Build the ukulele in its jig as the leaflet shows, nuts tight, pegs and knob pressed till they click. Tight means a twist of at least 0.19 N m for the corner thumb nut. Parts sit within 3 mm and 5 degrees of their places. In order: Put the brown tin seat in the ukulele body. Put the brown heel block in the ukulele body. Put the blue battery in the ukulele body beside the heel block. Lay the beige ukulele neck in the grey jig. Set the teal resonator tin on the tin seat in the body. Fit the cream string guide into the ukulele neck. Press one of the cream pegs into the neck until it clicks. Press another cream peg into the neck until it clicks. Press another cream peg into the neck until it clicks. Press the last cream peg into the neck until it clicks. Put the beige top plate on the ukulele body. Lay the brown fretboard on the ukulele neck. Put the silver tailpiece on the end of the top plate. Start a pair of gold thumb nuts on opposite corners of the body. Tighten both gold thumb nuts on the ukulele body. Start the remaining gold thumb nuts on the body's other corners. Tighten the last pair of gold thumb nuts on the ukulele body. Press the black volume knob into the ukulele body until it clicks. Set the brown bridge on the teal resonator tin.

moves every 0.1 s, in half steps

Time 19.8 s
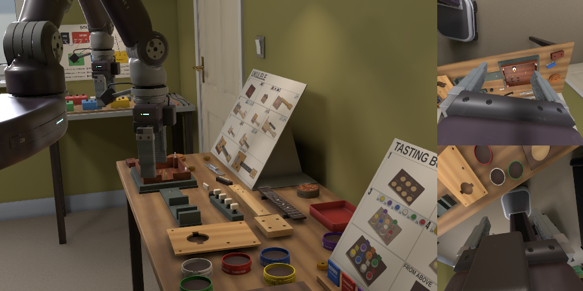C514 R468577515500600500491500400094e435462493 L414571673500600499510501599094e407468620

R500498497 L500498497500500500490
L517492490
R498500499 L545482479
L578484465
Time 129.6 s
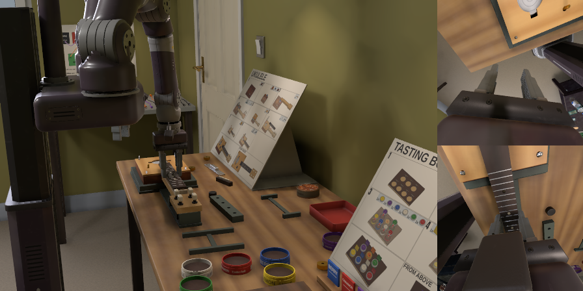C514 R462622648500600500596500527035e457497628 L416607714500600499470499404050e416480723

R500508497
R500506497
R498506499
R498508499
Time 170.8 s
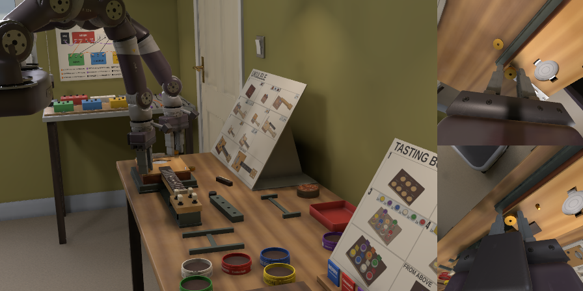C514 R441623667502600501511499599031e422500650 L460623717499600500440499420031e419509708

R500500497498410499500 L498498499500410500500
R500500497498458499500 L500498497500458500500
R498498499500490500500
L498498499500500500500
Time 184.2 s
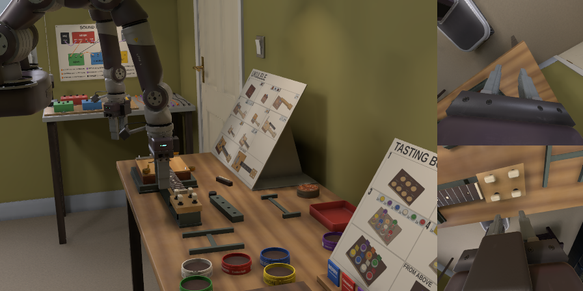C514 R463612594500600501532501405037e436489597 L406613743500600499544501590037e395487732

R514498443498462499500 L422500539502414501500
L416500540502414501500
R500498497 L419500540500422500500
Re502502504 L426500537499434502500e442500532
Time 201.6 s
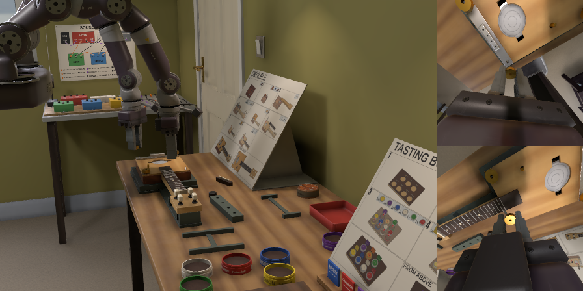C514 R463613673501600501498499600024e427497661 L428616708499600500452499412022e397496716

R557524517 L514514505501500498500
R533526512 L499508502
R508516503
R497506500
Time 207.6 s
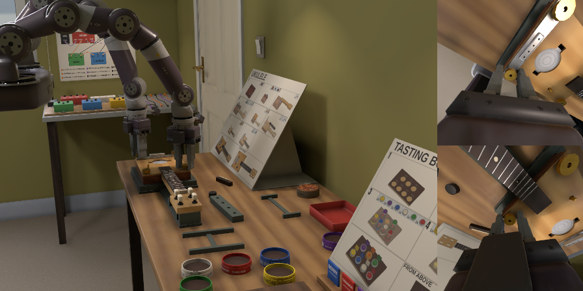C514 R471623675500600500404500528031e431510662 L430622709499600500571500430031e399502716

R498496499501392498500 L497498500500388500500
R498496499501390498500 L497498500500386500500
R497498500500392500500 L497498500500386500500
R497498500500392500500 L497498500499388502500
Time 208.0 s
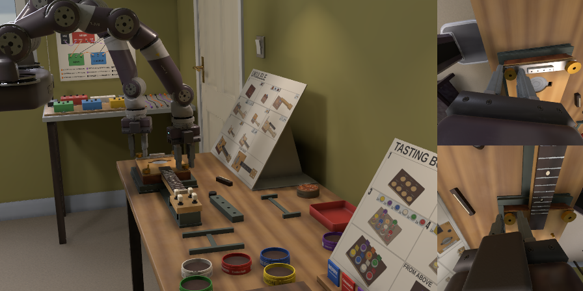C514 R471623675500600500413500451031e431510662 L429622709500600500600500506031e399502715

R497498500500390500500 L500500500499386502500
R497498500500392500500 L500500500500388500500
R499498502500392500500 L497498500500386500500
R498498499500392500500 L497498500500388500500
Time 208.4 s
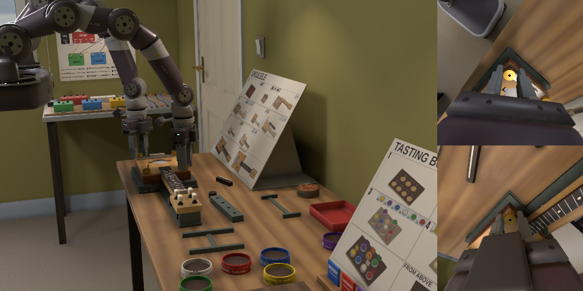C514 R471623675500600500476500403031e431510662 L430622709500600500562500578031e399502715

R498498499500390500500 L497498500500386500500
R497498500500392500500 L497498500499386502500
R497498500500392500500 L497498500499386502500
R497498500501392498500 L497498500500388500500
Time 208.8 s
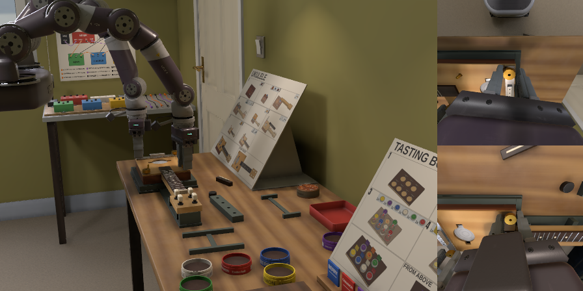C514 R471623675499600500553500416031e431510662 L429622709499600500482500598031e399501716

R497498500501390498500 L498498499500386500500
R497498500500392500500 L500498500500386500500
R499498502500390500500 L499498502500384500500
R500498500500392500500 L497498500500386500500
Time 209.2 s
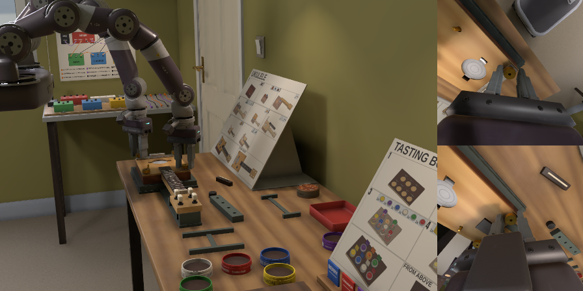C514 R471623675499600500598501481031e431510661 L430622709499600500414499552031e399501715

R498498499501390498500 L497498500500386500500
R497498500501392498500 L497498500500388500500
R497498500501392498500 L497498500500388500500
R497498500498390499500 L497500500500386500500
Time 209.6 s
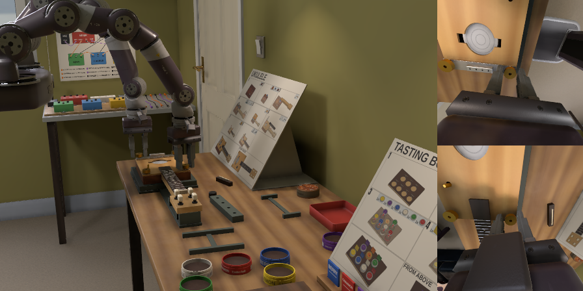C514 R471623675499600501581500558031e431510661 L429622709499600500404499470031e400501715

R498498499498398499500 L498500499500394500500
R499498502500438500500 L500498500500434500500
hold
R497498500501496498500 L497498500
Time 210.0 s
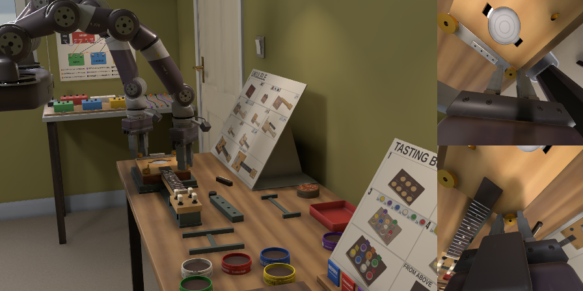C514 R471623675499600500545500590031e431510662 L430622709499600500431499427031e400501715

hold
hold
R497498500500502500469 L499498502500500500469
hold
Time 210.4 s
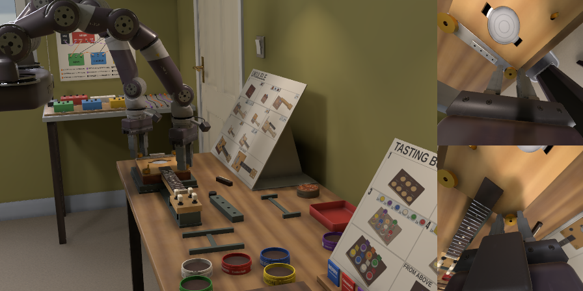C514 R471623675500600500544500590023e431510662 L429622709499600500431499427022e400501715

R498498499
hold
R498498499500508500500 L499498502500508500500
R498498499500544500500 L499498502501548498500
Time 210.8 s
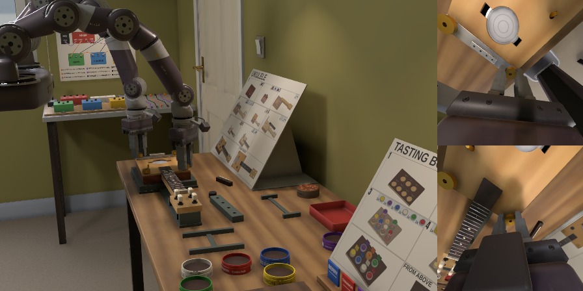C514 R471623675500600500550500587023e431510661 L429622709499600500427499432022e400501715

R498498499500584500500 L499498502500590497500
R498498499499606502500 L499498502498610499500
R497498500499610502500 L497498500500614500500
R496498499499610502500 L497498500501614498500
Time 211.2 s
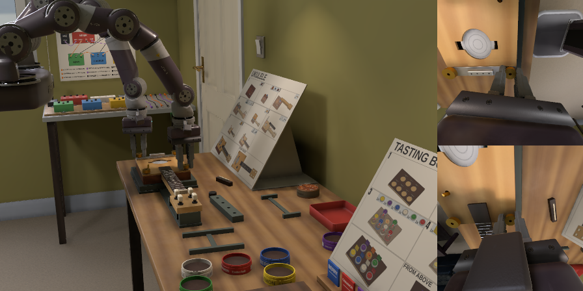C514 R471623675500600501596500528022e431510661 L430622709499600500400499505022e400501715

R496498499499610502500 L497498500500614500500
R496498499499608502500 L497498500500614500500
R496498499499610502500 L496498499498616499500
R496498499499608502500 L494498501500614500500
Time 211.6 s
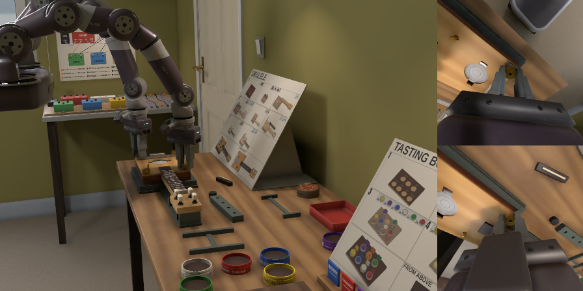C514 R471623675500600500586500449022e431510662 L430622709499600500438500578022e400501715

R496498499499608502500 L494498501501614498500
R496498499499608502500 L494498501501612498500
R496498499500610503500 L495498504500614500500
R494498498500610503500 L495498504500614500500
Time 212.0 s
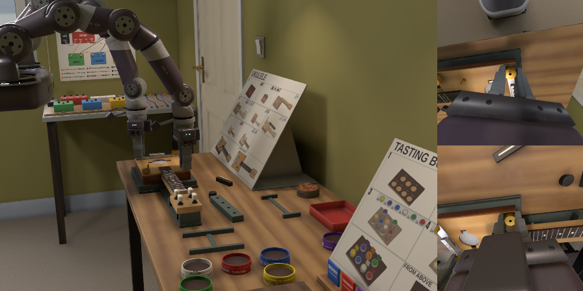C514 R471623675500600500523500403022e431510662 L430622708499600500518501598022e400501715

R494498498500610500500 L495500504500614500500
R494498498499608502500 L495498504500612500500
R494498501499610502500 L494498505501614498500
R494498501499610502500 L495498506501614498500
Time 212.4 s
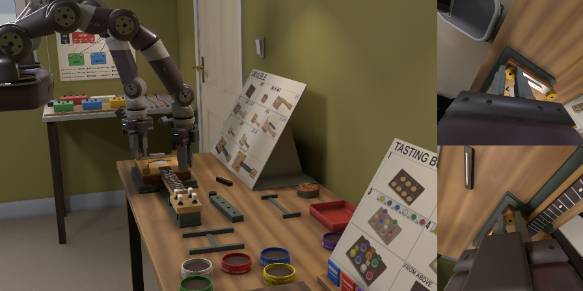C514 R471623675500600500445500416022e431510662 L430622708500600499585501552022e400501715

R494498501500610500500 L495498506501614498500
R494498501499608502500 L495498506501614498500
R494498501499610502500 L498498506501616498500
R494498501499610502500 L498498506501614498500
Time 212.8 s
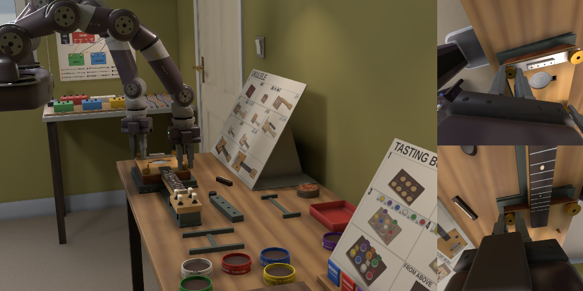C514 R471623675500600500401500483022e431510662 L429622708499600499595501470022e400501715

R494498501499608502500 L498498506501612498500
R494498501499608502500 L500498507501612498500
R496498502499608502500 L500498507501612498500
R496498502499610502500 L501498506500614497500
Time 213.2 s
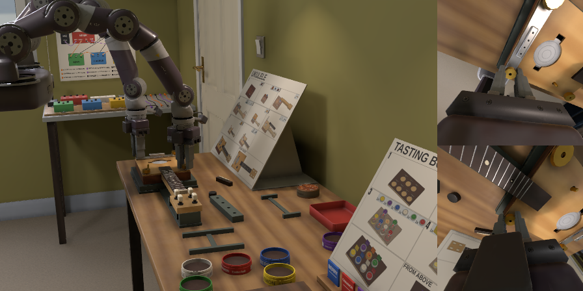C514 R471623675500600500419500559022e431510662 L429623708498600500542501409022e400501715

R497498500500600503500 L501498506500606497500
R497498500502564501500 L502498504500566497500
L502498504500526497500
R497498500500504500500
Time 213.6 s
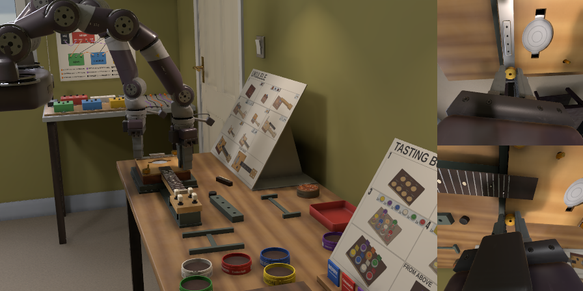C514 R471624675500600501448499585022e431510661 L429623708499600500502500400022e400501715

hold
hold
R497498500500498500510 L500498503500498497510
R497498500500498500509 L500498503500498497509
hold
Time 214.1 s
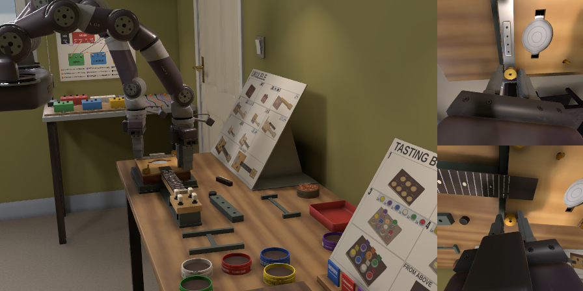C514 R471624675500600501448499585032e431510661 L429623709499600500502500400031e400501715

R499496502
R497496500500492500500 L499498502500492500500
R497498500500454500500 L497498500500452500500
R499498502500410500500 L498500499500410500500
